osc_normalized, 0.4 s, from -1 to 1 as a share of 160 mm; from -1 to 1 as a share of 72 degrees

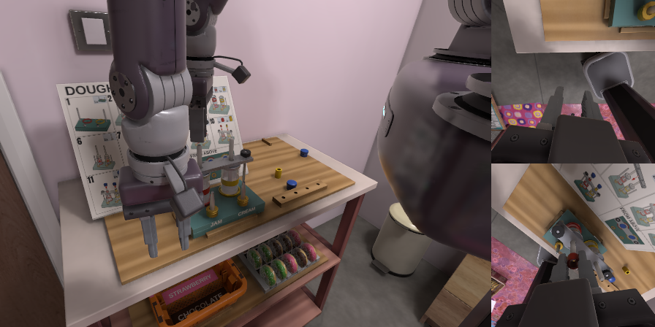R 483 -15 223, 0 0 -100, 50 -87 0, 19. L 367 191 150, 1 0 -100, -60 -80 -1, 33. Base. Camera 148 371 438, 42 -76 -49, -85 -52 7

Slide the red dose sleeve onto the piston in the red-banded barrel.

[0.005, 0.000, -0.154, 0.000, 0.000, 0.000, 0.68, 0.000, 0.000, 0.000, 0.000, 0.000, 0.000, 0.31, 0.000, 0.000, 0.000]
